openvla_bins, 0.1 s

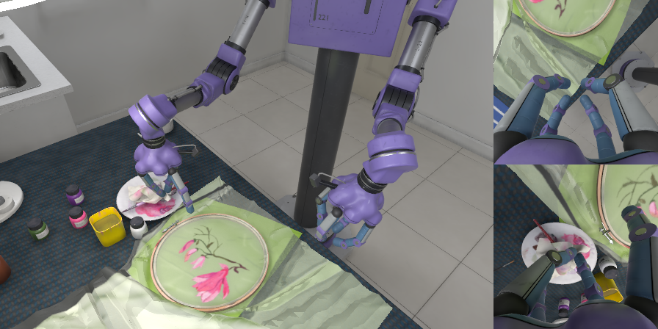R -251 76 1066, -2 75 66, -65 49 -58, 0, tips 0 -10 182, 115 0 177, 0 8 182, -116 0 177. L 210 167 876, -30 69 66, -58 -68 45, 35, tips 0 27 179, 27 0 179, 0 -27 179, -26 0 179. Camera 844, 1 -75 -66

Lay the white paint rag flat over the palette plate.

130 131 129 130 127 129 0 128 128 128 128 128 128 128 128 128 128 128 128 128 128 128 128 128 128 45 128 128 128 128 128 128 128 128 128 128 128 128
